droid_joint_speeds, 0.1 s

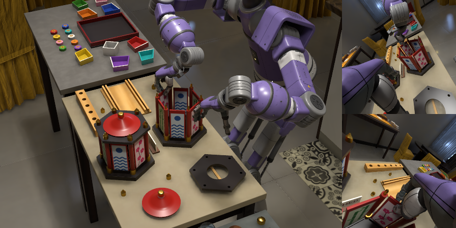R joints 124 4 -109 104 76 -105 152, 448 4 127, 4 -3 -100, 58 -81 4, 0, tips 16 43 123, 22 59 125, 4 57 123, -10 40 66. L joints 50 67 2 99 103 -99 -48, 415 364 223, 0 0 -100, -36 93 0, 96, tips 15 12 123, 21 -106 124, 4 -106 125, -13 -107 122. Torso joints 447. Base. Camera 1036 1502 1270, -30 -73 -61, -92 39 -2

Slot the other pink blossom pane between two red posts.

[-0.04, -0.01, -0.03, -0.01, -0.03, 0.02, 0.02, 1.00, 0.000, 0.000, 0.000, 0.000, 0.000, 0.000, 0.000, 0.000, 0.000, 0.000, 0.000, 0.000, -0.01, 0.00, 0.01, 0.00, 0.00, 0.00, 0.00, 0.00, 0.000, 0.000, 0.000, 0.000, 0.000, 0.000, 0.000, 0.000, 0.000, 0.000, 0.000, 0.000, 0.000, 0.000, 0.000, 0.00]
